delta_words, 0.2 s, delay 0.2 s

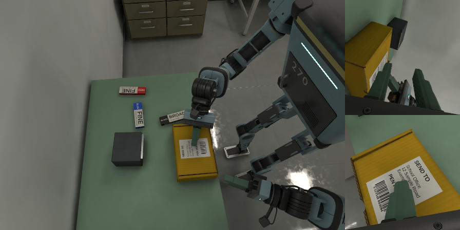R 84 747 284, -13 70 -70, -98 -1 18, 0. L 182 702 136, -92 16 35, -18 -98 -1, 35. Base. Camera 837, 0 88 47, 100 0 0

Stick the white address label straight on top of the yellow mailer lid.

R right 27 down 14 away 2 tipaway 0 open 1 L right 0 B500500500
